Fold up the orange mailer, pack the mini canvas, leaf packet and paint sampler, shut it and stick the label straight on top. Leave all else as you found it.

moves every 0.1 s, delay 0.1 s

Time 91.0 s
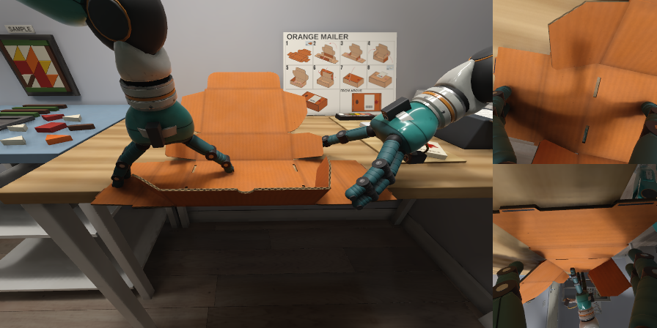C532 R540545314424564500500500400126t500417641i512582642m488582642e621461267 L469549316495598520599502516126t500597630i512409635m488404632e408455289 E500532

Lt500495504i500499500m500504503
R500500502
Lt500494504i500500501m500505503
R499499502 Lt500493505i500502501m500506504
Lt500491506i500504502m500508505
R500500501 Lt500489508i500506503m500510506
Lt500490507i500504502m500509505
R500500501t500510504i500491504m500491504 Lt500493505i500501501m500506504
R498498502t500513504i500487504m500488504 Lt500495504i500499500m500505503
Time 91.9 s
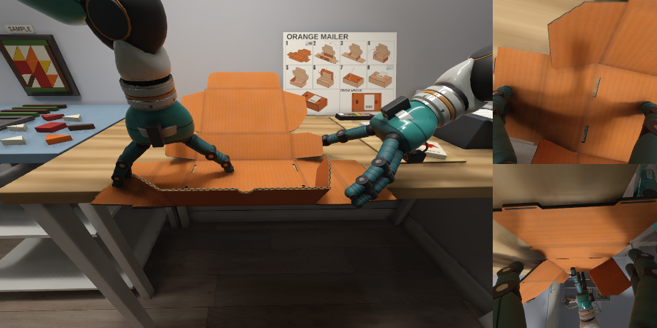C532 R540544315424564500500500400126t500417641i512582642m488582642e621461267 L469549316495598521599501516126t500596631i512410636m488404633e408455289 E500532

R496497502t500511504i500488504m500489504 Lt500496503i500498499m500504502
R495497501i500491502m500490502 Lm500503502
R497497501500499500500i500486501m500487501 Lt500497502
R498497501t500503500i500487500m500488500 Li500498499
R499497501t500507500i500488500m500489500 Lt500496503i500500499
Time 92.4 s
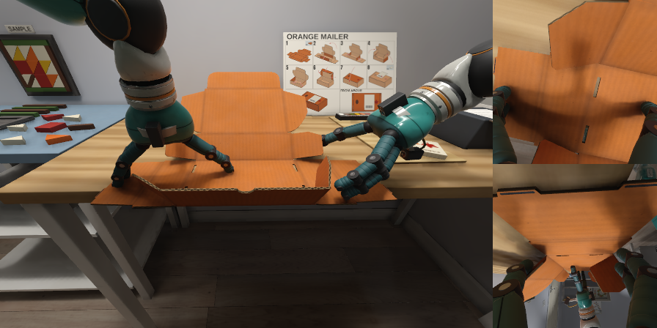C532 R539543315424565500501500400119t500429646i512565647m488565647e621460268 L469549316495598521599501516126t500597630i512408635m488404632e408455289 E500532

R499498501500499500500t500510500i500496500m500491500 Lt500493505i500502501m500506504
R500498501t500510500i500495500m500496500 Lt500490507i500505503m500508505
R499497501t500509500i500496500m500496500 Lt500491506i500504502
R499497500500499500500t500509500i500496500 Lt500492505i500502501m500507504
R500498500t500503501i500496500m500495500 Lt500494504i500499500m500505503
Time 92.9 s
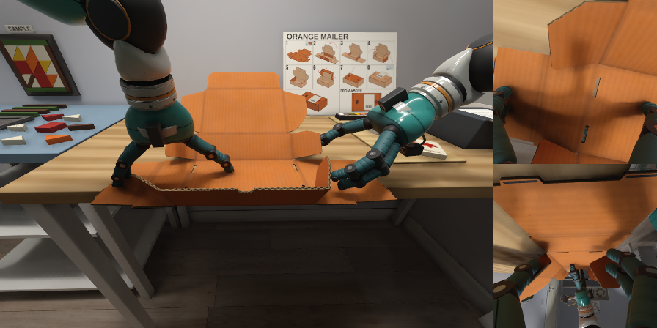C532 R538541315424565499502500400094t500442646i512553647m488553647e621459268 L469549316495598521599501516126t500597630i512409636m488404632e408455289 E500532

R500498501t500516501i500485500m500484500e498496502 Lt500495504
R499498501500499500500t500528498i500476498m500477498
R499497501t500525497i500482499m500483499
R499498501t500490498i500512500m500512500 Lt500496503i500500499m500504502
R496498500500499500500t500477499 Lt500493505i500502501m500506504
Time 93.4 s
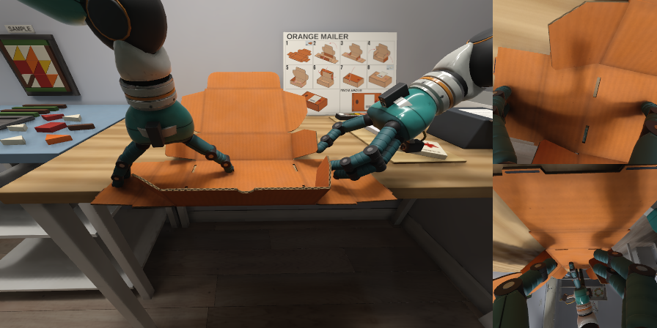C532 R538540315424565498503500400048t500467645i512532646m488532646e620458268 L469549316495598520599502516126t500597630i512408636m488404633e408455289 E500532

R489498500t500474499
R484498500500499500500t500484498 Lt500494504i500501500m500504503
R482499500499498500500t500491499 Lt500495503i500499499m500504502
R482500500t500496500 Lt500496503m500504502
R481501500t500500501m500501500 Lm500504503
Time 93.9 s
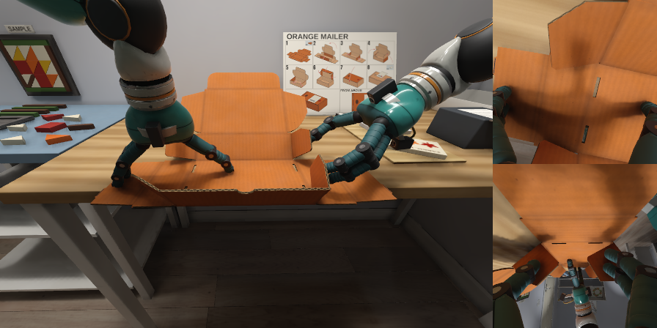C532 R532539314424565496505500400094t500439644i512551646m488550647e617457271 L469549316495598521599501516126t500597630i512409635m488404632e408455289 E500532

R479502500t500503501m500501500 Lt500493506i500502502m500506504
R479503501t500506501m500501500 Lt500492506
R484503501i500499500m500499500
R492502501t500509501i500496500m500497500 Lt500494504i500501500m500505503
R506500501t500512501i500493500m500493500 Lt500495503i500500499
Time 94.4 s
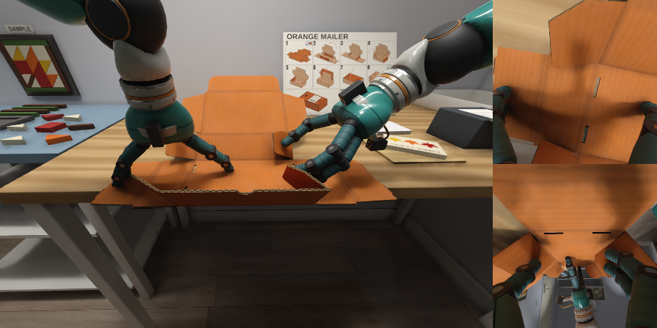C532 R522539314424565495506500400091t500443645i512551646m488551647e612458276 L469549316495598521599501516126t500597631i512409636m488404632e408455289 E500532

R521499501t500513500i500493500m500493500 Lt500496502i500499499m500504502
R531499501500501500500t500507500i500497500m500497500 Lt500497503m500503502
R534501501t500501500i500501500m500501500 Lt500494505i500500501m500505503
R533504500500502500500t500497500i500503500m500503500 Lt500491506i500503502m500507504
R533506500500502500500t500494500i500505500m500505500 Lt500491506i500504502
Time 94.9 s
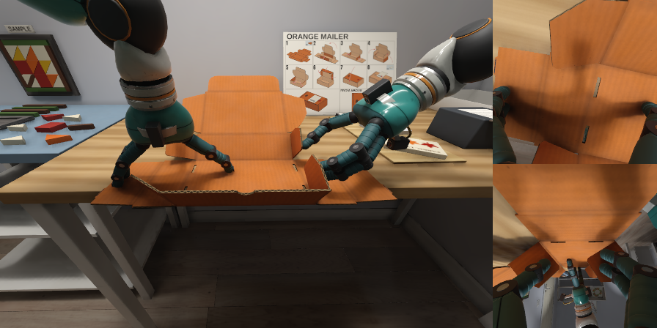C532 R533539314424565496505500400072t500455646i512544646m488544647e618458270 L469549316495598520599502516126t500597630i512408635m488404633e408455289 E500532

R525504500500502500500t500494500i500505500m500506500 Li500503501
R512502501i500504500 Lt500494504i500499500m500505503
R502501501 Lt500495504m500504503
hold
R500501501 L500501501500500500500
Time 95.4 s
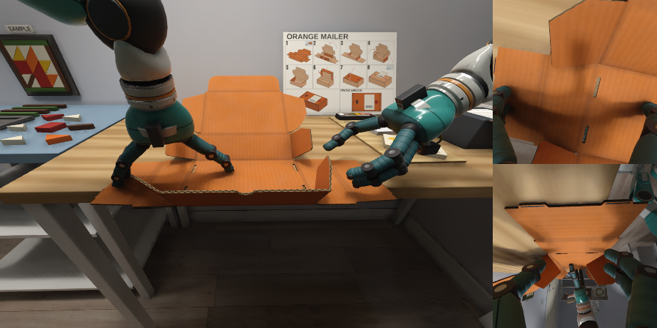C532 R543540314424565499502500400085t500448646i512550646m488551647e623458265 L469549316495598520599502516126t500597630i512408635m488404632e408455289 E500532

hold
hold
hold
hold
L498508500500499501500
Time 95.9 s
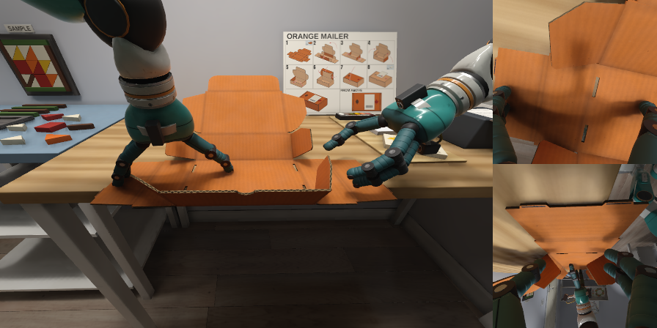C532 R544540314424565498502500400085t500448646i512550646m488551647e623458265 L470548316496598521599501516126t500595632i512408636m488404633e408455289 E500532

R499501499 L497512499499499502500m500504502
L497512499
L497512499t500494504i500501500m500505503
Li500502501
Lt500493505m500506504
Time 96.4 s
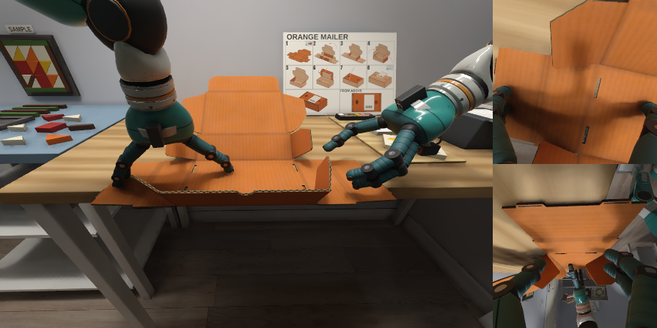C532 R543541314424565498502500400085t500448646i512550646m488551647e623458265 L469549316495598521599502516126t500597630i512409636m488405633e408456289 E500532

Rt500497500i500503500m500503500 Lt500495504i500500499m500504503
R497503502t500488500i500511500m500511500 L498512499500499502500i500499499m500503502
R494506502501500499500t500481500i500516501m500516501 L498512499501499502500t500496503
R493507501t500478498i500525497m500524497 L498513499502499502500
R493506501501500498500t500476492i500527491m500526491 L498513499502499502500
R493506502502499498500t500477488i500528486m500528486 L498513499501499502500t500494505i500501501m500505503
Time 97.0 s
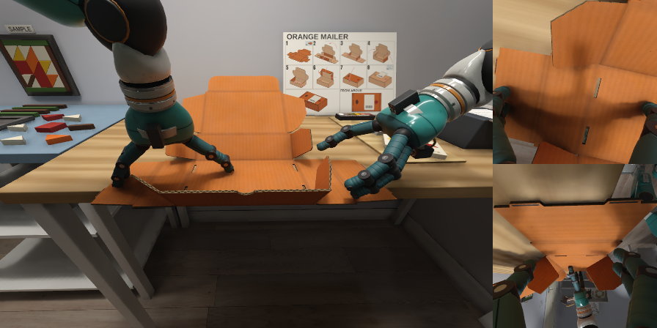C532 R541542314424565499502501400121t500430646i512568647m488568647e622459266 L469549316494597523599502517126t500597630i512408635m488404633e408456289 E500532

R493506502502499498500t500475482i500526484m500526484 L498514500501499502500t500492506i500502502m500506504
R493507502501500498500t500484487 L498514500502499502500i500503502
R493507502501500498500t500489490 Li500502501
R493507502t500496496 L497515500500499502500t500494504i500500499m500505503
R493506501501500499500 L497515500500499502500t500495504i500498499m500504503
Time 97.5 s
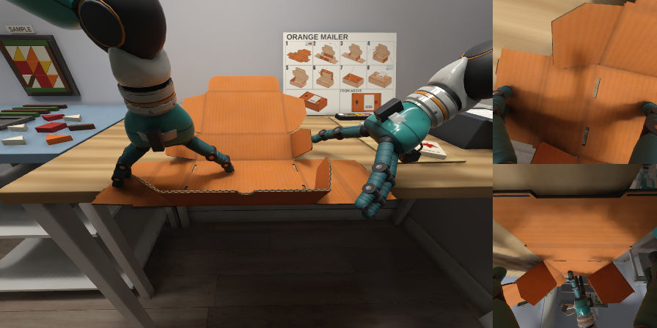C532 R538546314427568500503504400126t500400627i512601629m488600630e620460269 L469549317494596527599502517126t500597630i512410636m488404632e408456290 E500532

R494507502502500498500 Lt500496503m500504502
R493507502 Lt500494505i500499500m500505503
R490506502501500499500
R487505501501500499500 Lt500491506i500503501m500507504
R485503502 Lt500490507i500504502m500508505
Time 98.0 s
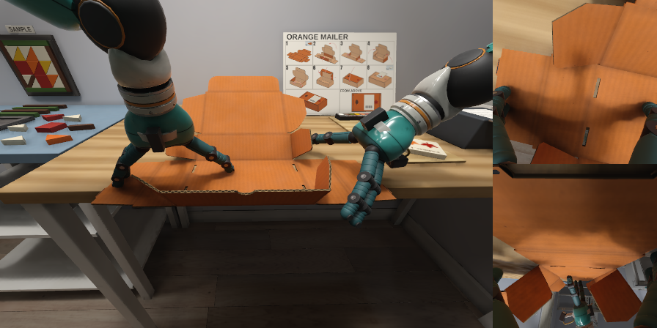C532 R534549314428570502504506400126t500398626i512602629m488601630e617461272 L469549317493596527599502517126t500598630i512408635m488404632e408456290 E500532

R484502502 Lt500491506i500502501m500507504
R484502502 Lt500493506i500499500m500506504
R484502501 Lt500493505m500505503
R490501501 Lt500494505i500498499
Lt500495504m500504503
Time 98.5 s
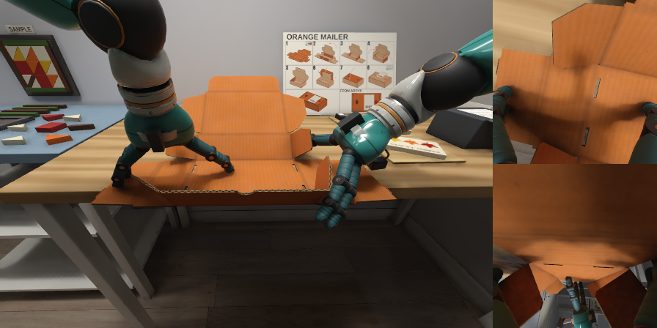C532 R525550314429570502504507400126t500398626i512602629m488601630e612462276 L469549317494596527599502517126t500598630i512410636m488404632e408456290 E500532

Lt500495503i500498498m500503502
Lt500496503
Rt500504504i500495503m500495503 Li500498499
R500499501500499501500t500512511i500487509m500487509 Lt500494505i500500501m500504503
R500497501499499502500i500487508m500487508 Lt500491506i500503502m500507504
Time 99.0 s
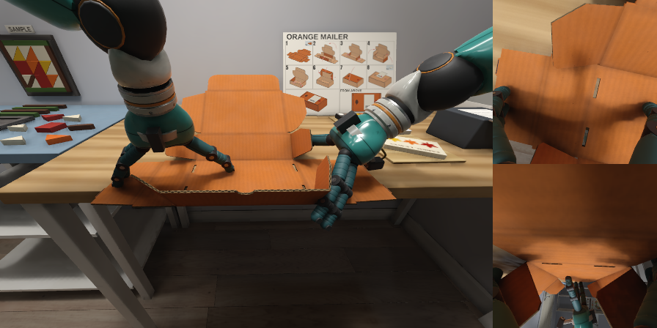C532 R524550314429570502503507400126t500399626i512601630m488600630e612461277 L469549317493596527599502517126t500598629i512407634m488404632e408456290 E500532

R499496501499499503500t500513510i500488507m500503498 Lt500488508i500506503m500509505
R499495501499499503500t500511508i500491506 Lt500486510i500507504m500511507
R499495500499500503500t500503502i500491506m500503498 Lt500487509m500510506
R499495499499500502500t500511506i500494503m500491505 Lt500489508i500502501m500509505
R499494499498499502500t500521509i500487505m500482510 Lt500491506i500500499m500507504
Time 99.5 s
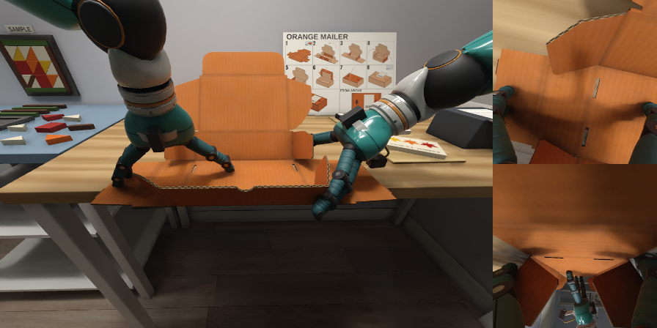C532 R525548314425566502503506400126t500411637i512584641m488598632e614463274 L469549317494596527599502517126t500598630i512411637m488404632e408456289 E500532

R499493500498499502500t500530511i500481506m500478511 Lt500493505i500498499m500506504
R499494499499500502500i500483505 Lt500494505i500497499m500505503
R499495499499501503500t500527508i500472508m500481508 Lt500494505
R499495500498501503500t500526506i500470508m500485506 Lt500494504i500499499m500504503
R499495499498502502500t500529507i500471509m500486506 Lt500495504i500499499m500504502
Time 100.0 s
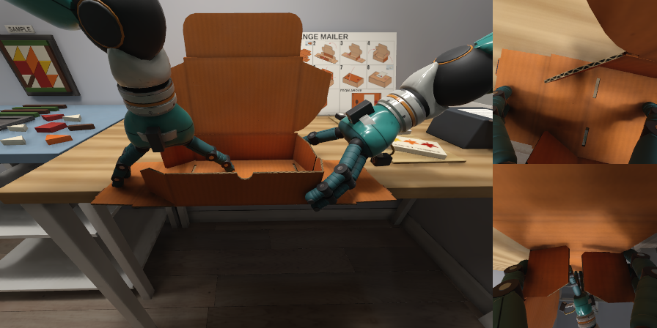C532 R526545313423563501502504400126t500428645i512575644m488577643e616464272 L469549317494596527599502517126t500598629i512409636m488404632e408456289 E500532

R498495499t500521506i500476507m500495503 Lm500503502
R497495499498502501500t500513504i500481506m500501500 Lm500504502
Rt500507503i500484506m500504499 Lt500494505m500504503
R496496500499502501500t500505502i500488505m500504499 Lt500491506i500502501m500506504
Rt500503501i500490504 Lt500490507i500503502m500507505
